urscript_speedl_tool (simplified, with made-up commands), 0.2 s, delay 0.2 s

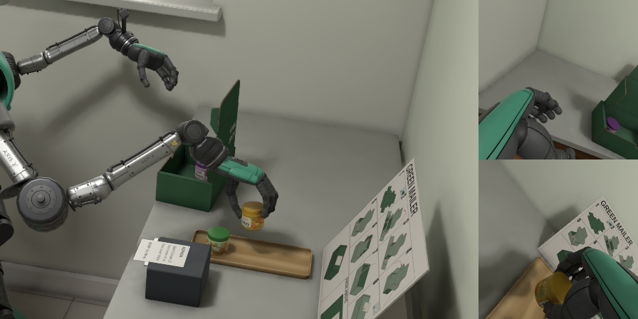R 124 869 1483, 24 95 -18, 97 -24 6, 40, tips 15 20 124, 21 75 125, 4 75 125, -13 71 122, -27 73 109. L -130 820 2042, 29 56 -77, -93 -1 -36, 56, tips 15 -12 124, 21 -82 125, 4 -83 125, -13 -83 122, -28 -84 109. Base. Camera 975, 5 45 89, 99 -11 0

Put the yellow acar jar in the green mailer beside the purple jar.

right: speedl(in_tool([0.048, -0.207, -0.112, 0.00, 0.00, 0.00]), a=5)
right: rq_move(188)
right: set_thumb([0.000, 0.000, 0.000])
right: set_index([0.000, 0.000, 0.000])
right: set_middle([0.000, 0.000, 0.000])
right: set_ring([0.000, 0.000, 0.000])
right: set_little([0.000, 0.000, 0.000])
left: speedl(in_tool([0.000, 0.000, 0.000, 0.00, 0.00, 0.00]), a=5)
left: rq_move(106)
left: set_thumb([0.000, 0.000, 0.000])
left: set_index([0.000, 0.000, 0.000])
left: set_middle([0.000, 0.000, 0.000])
left: set_ring([0.000, 0.000, 0.000])
left: set_little([0.000, 0.000, 0.000])
set_base([0.000, 0.000, 0.00])
